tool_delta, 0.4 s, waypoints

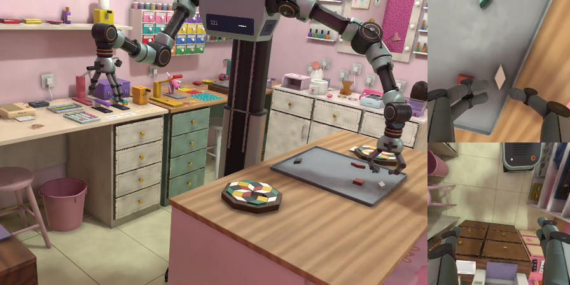R -392 388 1569, 0 100 0, 85 0 -52, 126, tips 0 -75 146, 12 74 147, -12 74 147. L 684 565 1416, 0 100 0, 91 0 -41, 30, tips 0 24 129, 12 -23 131, -12 -23 131. Base. Camera 629, 3 33 94, 100 -8 0

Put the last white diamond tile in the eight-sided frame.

R502502499500500500500t500500500i500500500m500500500 L500502549500500500501t500500500i500500500m500500500
